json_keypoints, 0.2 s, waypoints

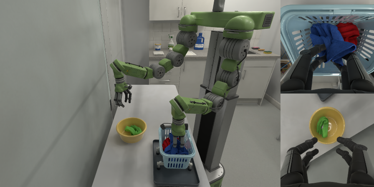R 617 -120 262, -7 13 -99, 86 51 1, 51, tips 18 -33 146, 18 34 146, -18 33 146, -18 -34 146. L 454 271 163, -5 3 -100, -48 -88 0, 0, tips 16 9 146, 18 -5 145, -18 -6 145, -18 9 146. Base. Camera 904 804 821, -36 -82 -45, -91 41 -2
{"right": {"points": [625.5, -135.8, 380.8, 586.5, -137.8, 262.0, 647.3, -102.0, 262.4], "thumb": [18.2, -33.0, 146.5], "index": [18.4, 33.6, 146.2], "middle": [-18.4, 33.3, 146.2], "ring": [-18.4, -33.7, 146.1]}, "left": {"points": [459.6, 267.3, 283.1, 448.9, 261.9, 163.3, 458.5, 279.4, 163.3], "thumb": [15.6, 9.4, 145.9], "index": [18.4, -4.8, 144.6], "middle": [-18.4, -5.6, 144.5], "ring": [-18.4, 8.6, 146.5]}, "base": [0.0, 0.0, 0.000]}

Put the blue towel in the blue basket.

{"right": {"points": [625.7, -135.9, 380.7, 586.5, -137.9, 261.9, 647.6, -101.9, 262.3], "thumb": [18.1, -33.1, 146.4], "index": [18.4, 33.7, 146.2], "middle": [-18.4, 33.0, 146.1], "ring": [-18.4, -33.6, 146.2]}, "left": {"points": [459.8, 267.2, 283.1, 431.1, 229.5, 163.3, 476.5, 311.6, 163.3], "thumb": [18.6, 46.0, 145.7], "index": [18.4, -46.9, 145.7], "middle": [-18.4, -47.1, 145.6], "ring": [-18.4, 46.9, 145.5]}}
